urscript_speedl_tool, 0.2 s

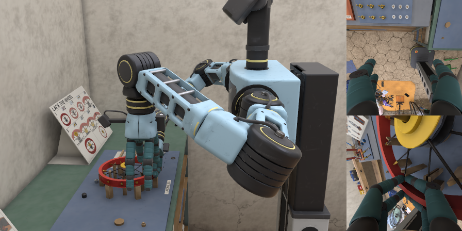R -95 597 1207, -15 69 -71, 17 72 67, 0, tips 18 -7 129, 19 8 130, -19 6 129, -19 -5 130. L -71 349 726, 0 100 0, 8 0 100, 112, tips 19 66 131, 19 -66 131, -19 -66 131, -19 66 131. Base. Camera 683, -1 30 95, 100 2 0

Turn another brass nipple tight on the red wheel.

speedl(in_tool([-0.003, -0.011, 0.001, -0.52, -0.05, 0.35]), a=5) # right
rq_move(255) # right
set_thumb([0.000, 0.000, 0.000]) # right
set_index([0.000, 0.000, 0.000]) # right
set_middle([0.000, 0.000, 0.000]) # right
set_ring([0.000, 0.000, 0.000]) # right
speedl(in_tool([0.000, 0.000, 0.000, 0.00, 0.00, 0.00]), a=5) # left
rq_move(0) # left
set_thumb([0.000, 0.000, 0.000]) # left
set_index([0.000, 0.000, 0.000]) # left
set_middle([0.000, 0.000, 0.000]) # left
set_ring([0.000, 0.000, 0.000]) # left
set_base([0.000, 0.000, 0.00])
